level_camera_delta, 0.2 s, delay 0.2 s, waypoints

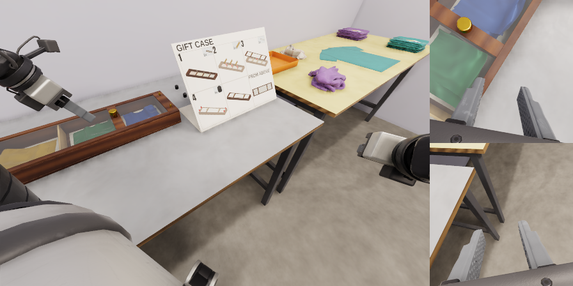R 354 276 245, 37 66 65, 87 0 -50, 42. L -346 260 370, 24 91 33, 82 0 -57, 42. Base. Head 30 45. Camera 418, 0 71 71, 100 0 0

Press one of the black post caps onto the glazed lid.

R500500500500501500500 L500500500500500500500 B585500501
